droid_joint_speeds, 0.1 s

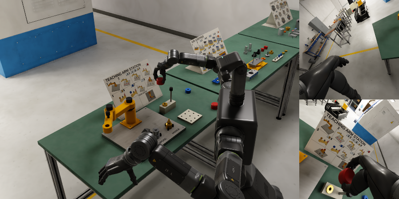R joints 86 83 -74 97 -117 76 -131, 463 -541 246, 0 0 -100, 82 -57 0, 44, tips 15 14 124, 24 73 125, 6 74 125, -10 43 56, -22 42 51. L joints 5 99 25 100 96 -80 14, 401 477 383, 0 0 -100, -100 1 0, 96, tips 15 12 123, 21 -106 124, 4 -106 125, -13 -107 122, -28 -104 102. Torso joints 322. Base. Camera 83 1227 1234, 21 -82 -53, -97 -23 -3

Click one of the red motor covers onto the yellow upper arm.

[0.23, -0.55, -0.21, -0.13, -0.12, 0.16, 0.30, 0.70, 0.001, 0.031, -0.010, 0.000, -0.018, -0.008, 0.000, -0.019, 0.000, 0.000, 0.000, 0.000, 0.000, 0.000, 0.000, 0.00, 0.00, 0.00, 0.00, 0.00, 0.00, 0.00, 0.00, 0.000, 0.000, 0.000, 0.000, 0.000, 0.000, 0.000, 0.000, 0.000, 0.000, 0.000, 0.000, 0.000, 0.000, 0.000, 0.000, 0.000, 0.000, 0.00]
